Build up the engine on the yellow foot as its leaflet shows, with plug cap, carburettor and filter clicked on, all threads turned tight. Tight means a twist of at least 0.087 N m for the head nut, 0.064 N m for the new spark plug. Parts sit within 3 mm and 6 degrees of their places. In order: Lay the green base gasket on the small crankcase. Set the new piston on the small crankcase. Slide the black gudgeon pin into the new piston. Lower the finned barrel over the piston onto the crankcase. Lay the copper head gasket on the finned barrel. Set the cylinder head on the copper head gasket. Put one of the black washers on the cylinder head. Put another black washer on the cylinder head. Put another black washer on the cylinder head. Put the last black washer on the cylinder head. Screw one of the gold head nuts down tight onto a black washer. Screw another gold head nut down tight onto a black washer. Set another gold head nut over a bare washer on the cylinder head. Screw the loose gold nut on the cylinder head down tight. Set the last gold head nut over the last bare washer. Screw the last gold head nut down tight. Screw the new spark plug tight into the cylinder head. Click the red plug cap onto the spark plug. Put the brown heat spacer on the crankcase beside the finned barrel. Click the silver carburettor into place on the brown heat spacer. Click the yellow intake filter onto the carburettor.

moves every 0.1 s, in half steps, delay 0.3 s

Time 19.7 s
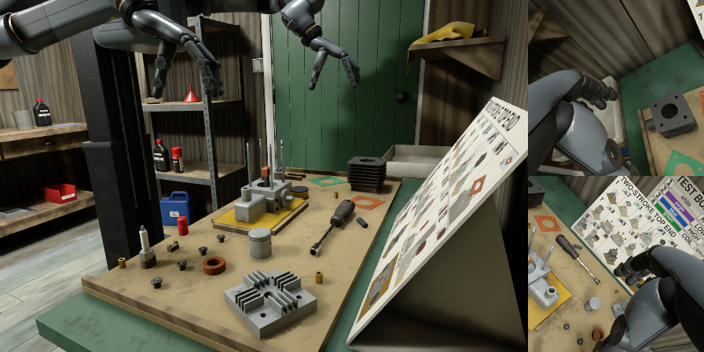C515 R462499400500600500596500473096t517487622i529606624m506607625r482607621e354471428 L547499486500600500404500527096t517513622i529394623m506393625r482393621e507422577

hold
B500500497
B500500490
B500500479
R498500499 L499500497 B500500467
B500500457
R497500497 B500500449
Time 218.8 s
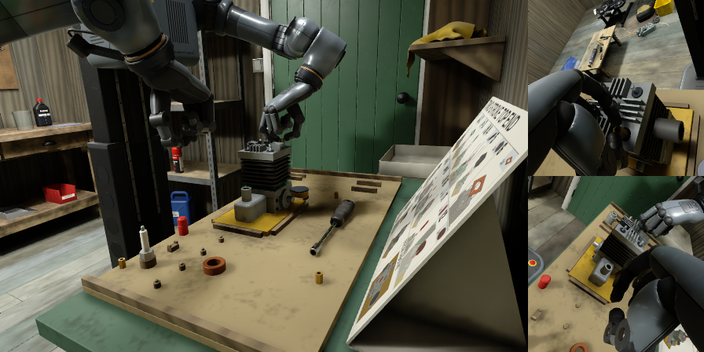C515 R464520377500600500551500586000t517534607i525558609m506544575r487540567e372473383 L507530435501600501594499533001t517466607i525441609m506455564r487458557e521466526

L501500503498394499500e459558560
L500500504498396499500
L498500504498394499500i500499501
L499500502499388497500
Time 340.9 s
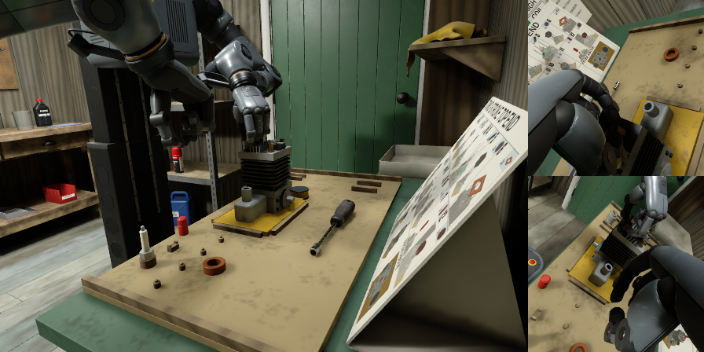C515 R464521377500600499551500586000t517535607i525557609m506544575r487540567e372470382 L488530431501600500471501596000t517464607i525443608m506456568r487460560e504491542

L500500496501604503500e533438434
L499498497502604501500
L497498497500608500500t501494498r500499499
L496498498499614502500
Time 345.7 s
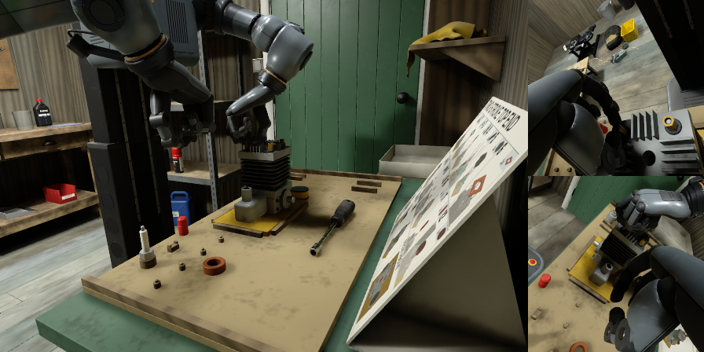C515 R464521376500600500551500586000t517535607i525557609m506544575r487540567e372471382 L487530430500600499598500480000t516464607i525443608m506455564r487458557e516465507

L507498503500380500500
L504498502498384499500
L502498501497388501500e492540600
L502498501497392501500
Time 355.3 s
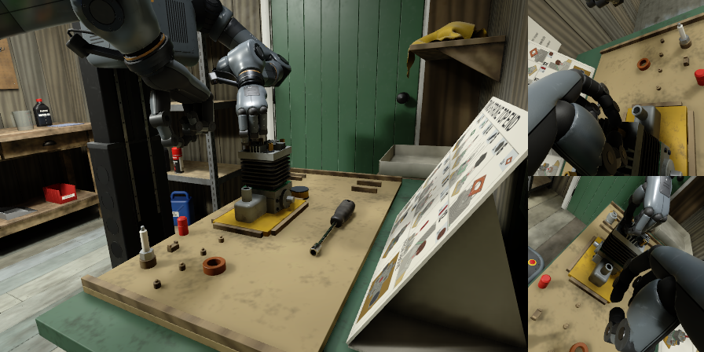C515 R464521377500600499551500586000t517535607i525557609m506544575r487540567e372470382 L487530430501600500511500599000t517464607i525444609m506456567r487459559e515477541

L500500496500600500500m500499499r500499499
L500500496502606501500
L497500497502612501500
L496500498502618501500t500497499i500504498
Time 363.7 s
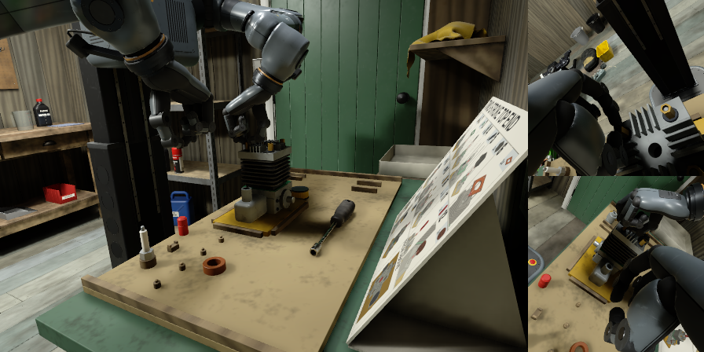C515 R464521376500600500551500586000t517535607i525557609m506544575r487540567e372470382 L486530429500600499596500471000t517465606i525442609m506455564r486457557e517458503

L502500501500404500500t500497501i500501500m500501510r500502509
L501502498500408500500t500495500i500501500
L502502501497412501500
L498500504497414501500t500501500
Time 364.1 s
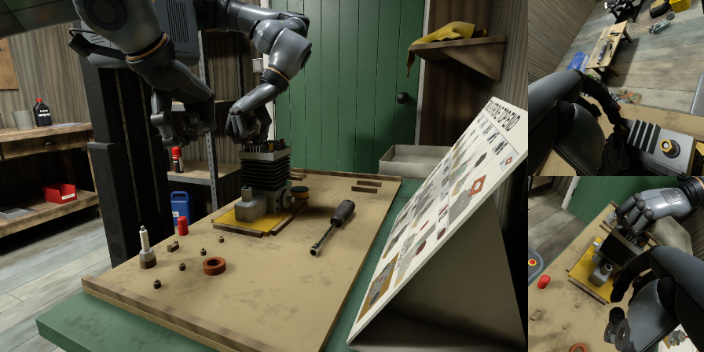C515 R464520377500600499551501586000t517535607i525557609m506544575r487540567e372470382 L488530430501600501589499546001t517466607i525440609m506457568r487459560e524456524

L496500505497416501500t501499499i500503499m500499500e480564557
L497500503497452501500t501498498i500504498m500500498r500500498
L496500498497518501500m500500497r500500497
L497502497500566500500t501496499i500504498m500500497r500500497
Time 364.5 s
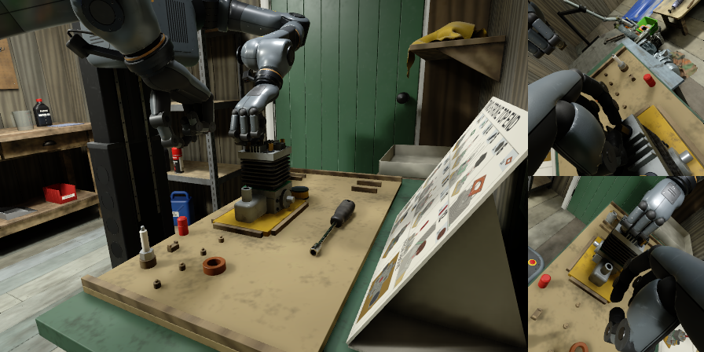C515 R464521377500600500551500586000t517535607i525557609m506544575r487540567e372470382 L488530430501600501550499587000t517463608i525441609m506457575r487460566e525457533

L500502496501580498500t501496499i500504498m500500497r500500497e514442440
L500502496500582500500t501495498i500504498m500500497r500500497
L496500498501586503500t500495498i500505498m500500497r500500497
L495500498502594501500m500500497r500500497
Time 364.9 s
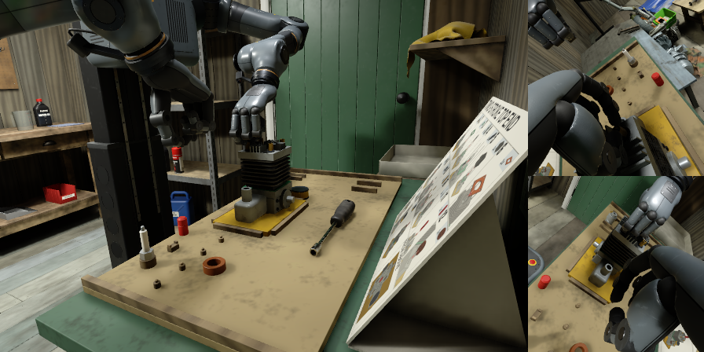C515 R464520377500600499551501586000t517535607i525557609m506544575r487540567e372470382 L488530430500600500551500586000t517464607i525443608m506456572r487460564e525456532

L495502498502598501500m500500497r500499498
L494502499502598501500
L494502499502598501500t500498499i500502499m500500501e464504415
L495502502502592501500t500501500i500499500r500501501
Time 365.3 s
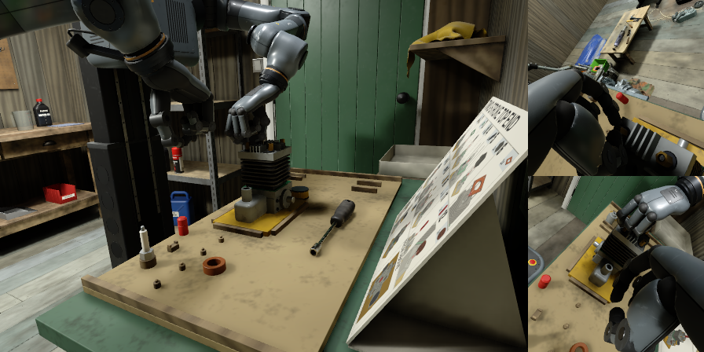C515 R464521377500600499551500586000t517535607i525557609m506544575r487540567e372470382 L487530430501600500593499538000t517463607i525443609m506456568r487460560e524454519

L497500501500526500500
L500500500501442498500t500502500i500498500e523498546
L505500502501392498500
L508500506500382500500e538486599
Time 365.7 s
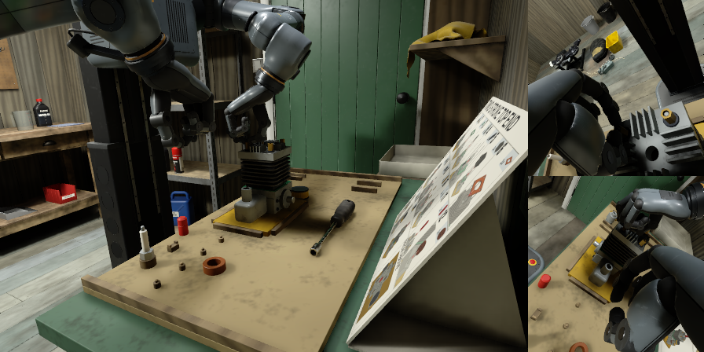C515 R464521376500600499551500586000t517535607i525557609m506544575r487540567e372470382 L486530429500600499594500466000t517464607i525442609m506456568r487459559e517456503

L504500506499392502500m500500503r500500503
L502500501499406502500t500501501m500500504r500500504
L500500500499414502500e510496560
L500500500499418502500e499528564
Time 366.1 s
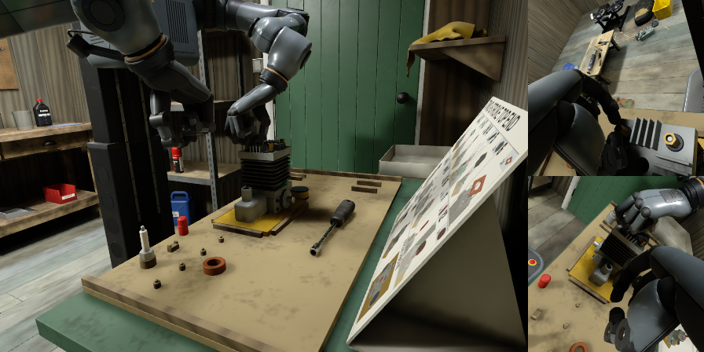C515 R464521377500600500551500586000t517535607i525557609m506544575r487540567e372470382 L487530430501600500596499529001t517466607i525440609m506456568r487460560e523455516

L498500504497418501500m500500502r500500502
L499500506498414499500m500500502r500500502
L498500504498402499500m500500502r500500502
L499500502498392499500t500498500i500502500m500500502r500500502
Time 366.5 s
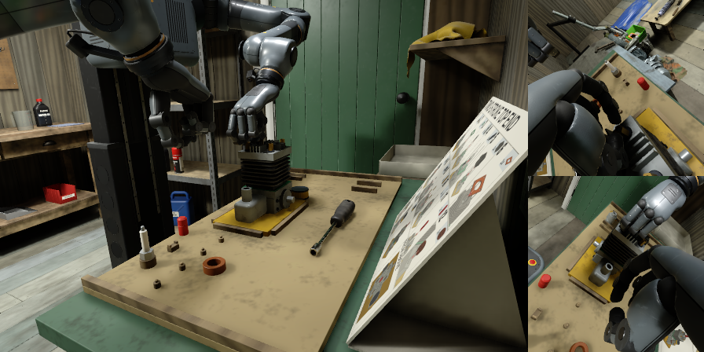C515 R464521376500600500551500586000t517535607i525557609m506544575r487540567e372470382 L488530430500600501552499586002t517467608i525440609m506456572r487460564e525457533

L499500502499384497500t500495500i499505500
L499502502499380497500
L499502502499378497500t500501500
L497500503499384497500t501498498i500501498m500500499r500500499e422574429
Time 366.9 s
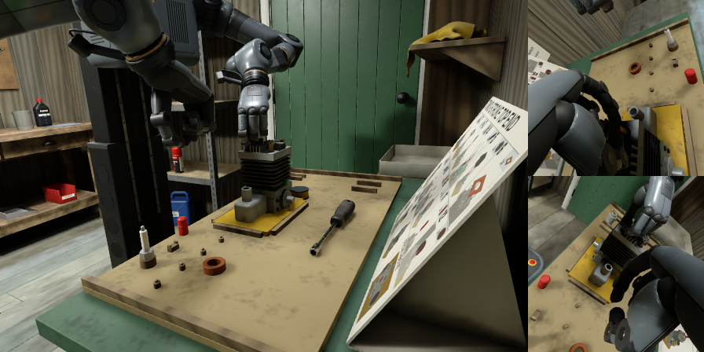C515 R464521377500600500551500586000t517535607i525557609m506544575r487540567e372470382 L488530431499600501492499600001t517466608i525441609m506456574r487460566e518473539

L497500503499422497500t502495497i500504497m500500497r500500497
L497500501502468496500t502492496i499506496
L500500500501492498500m500500497r500500497
Lm500500497r500500497
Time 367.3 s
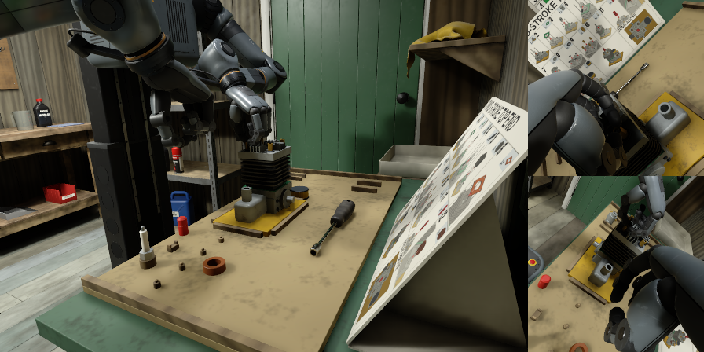C515 R464521377500600499551501586000t517535607i525557609m506544575r487540567e372470382 L488530431499600499419499558000t516465608i525444609m506456575r487460567e503492530

L502500501500502500500t503491496i499509495m500500497r500500497
L502502501501518498500t504484492i499515491m500500497r500500497
L503502499501536498500t506476485i499521484m500500497r500500497
L504502500500546500500i498521484m500500497r500499498
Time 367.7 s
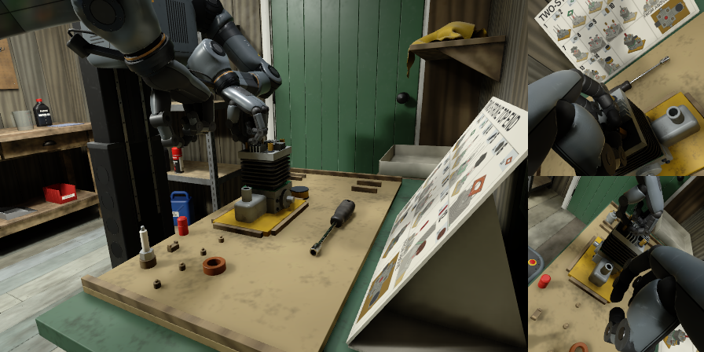C515 R464521377500600499551500586000t517535607i525557609m506544575r487540567e372470382 L488530431500600499411500546000t516464607i525443609m506456571r487460563e500494527

L504502500500550500500i498522484m500500497r500499498e536468532
L504502500500550500500t507476485m500500497
L504504500500548500500i498522483m500499498r500499498
L504504500500548500500
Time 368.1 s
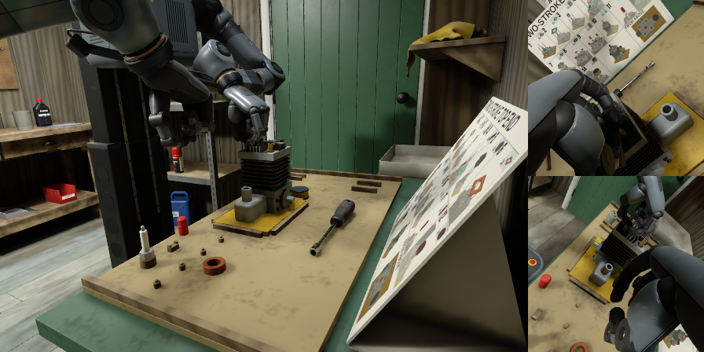C515 R464521377500600500551500586000t517535607i525557609m506544575r487540567e372470382 L488530431500600499424501565000t515464607i525443609m506456567r487459559e504491532

L503504499500550500500
L503504499502550501500e530458516
L503504499502550501500
L503504499500550500500
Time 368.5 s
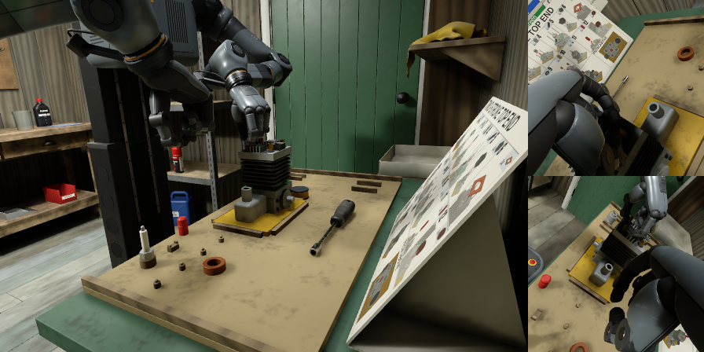C515 R464521377500600499551500586000t517535607i525557609m506544575r487540567e372470382 L488530431500600499452501588000t515464608i525444609m506455564r487458557e511484537

L501504498500550500500
L501504498500550500500
L499504497500550500500
L498504499500550500500
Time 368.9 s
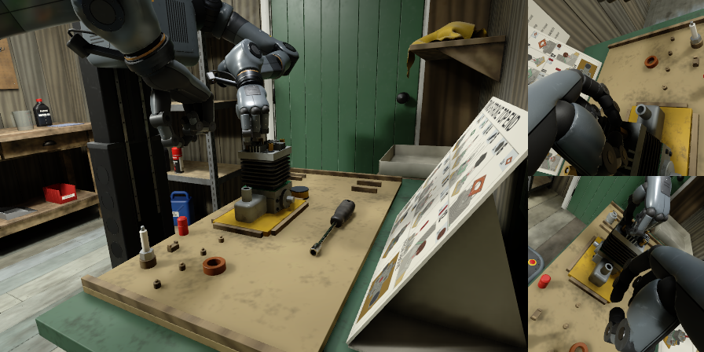C515 R464521377500600499551500586000t517535607i525557609m506544575r487540567e372470382 L488530431500600499487501599000t518465608i525444609m506455564r487458556e517475540

L498504499500548500500
L496504498502548501500
L496504500502550501500e518440460
L496504500500550500500
